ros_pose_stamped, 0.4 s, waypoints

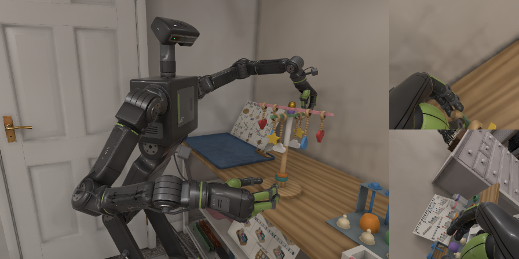R 460 -372 1100, 57 82 0, 82 -57 -8, 30, tips 15 24 125, 24 69 126, 6 69 125, -10 40 66, -22 39 59. L 550 380 1148, -7 -13 -99, -70 -70 14, 7, tips 16 -36 124, 24 -58 125, 5 -59 124, -10 -43 56, -22 -42 51. Base. Camera 510 -932 1383, -36 89 -27, 93 37 0
right_pose: {position: {x: 0.4604, y: -0.3724, z: 1.1002}, orientation: {x: -0.639, y: -0.302, z: -0.614, w: 0.352}}
right_gripper: {position: 0.0300}
right_thumb: {thumb_x: 0.0151, thumb_y: 0.0245, thumb_z: 0.1245}
right_index: {index_x: 0.0237, index_y: 0.0694, index_z: 0.1256}
right_middle: {middle_x: 0.0063, middle_y: 0.0694, middle_z: 0.1253}
right_ring: {ring_x: -0.0098, ring_y: 0.0401, ring_z: 0.0660}
right_little: {little_x: -0.0217, little_y: 0.0389, little_z: 0.0595}
left_pose: {position: {x: 0.5499, y: 0.3798, z: 1.1482}, orientation: {x: 0.922, y: -0.380, z: -0.006, w: 0.071}}
left_gripper: {position: 0.0074}
left_thumb: {thumb_x: 0.0163, thumb_y: -0.0358, thumb_z: 0.1239}
left_index: {index_x: 0.0236, index_y: -0.0579, index_z: 0.1246}
left_middle: {middle_x: 0.0048, middle_y: -0.0586, middle_z: 0.1244}
left_ring: {ring_x: -0.0105, ring_y: -0.0430, ring_z: 0.0558}
left_little: {little_x: -0.0220, little_y: -0.0419, little_z: 0.0510}
base: {forward: 0.0000, left: 0.0000, turn_left: 0.000}

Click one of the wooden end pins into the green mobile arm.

right_pose: {position: {x: 0.4613, y: -0.3721, z: 1.1000}, orientation: {x: -0.638, y: -0.302, z: -0.615, w: 0.352}}
right_gripper: {position: 0.0305}
right_thumb: {thumb_x: 0.0153, thumb_y: 0.0246, thumb_z: 0.1245}
right_index: {index_x: 0.0236, index_y: 0.0702, index_z: 0.1255}
right_middle: {middle_x: 0.0063, middle_y: 0.0689, middle_z: 0.1252}
right_ring: {ring_x: -0.0098, ring_y: 0.0403, ring_z: 0.0653}
right_little: {little_x: -0.0215, little_y: 0.0389, little_z: 0.0596}
left_pose: {position: {x: 0.5431, y: 0.3634, z: 1.1615}, orientation: {x: 0.926, y: -0.377, z: -0.023, w: 0.013}}
left_gripper: {position: 0.0000}
left_thumb: {thumb_x: 0.0173, thumb_y: -0.0529, thumb_z: 0.1179}
left_index: {index_x: 0.0226, index_y: -0.0520, index_z: 0.1227}
left_middle: {middle_x: 0.0058, middle_y: -0.0487, middle_z: 0.1206}
left_ring: {ring_x: -0.0102, ring_y: -0.0426, ring_z: 0.0558}
left_little: {little_x: -0.0216, little_y: -0.0418, little_z: 0.0510}
base: {forward: 0.0001, left: 0.0000, turn_left: 0.000}
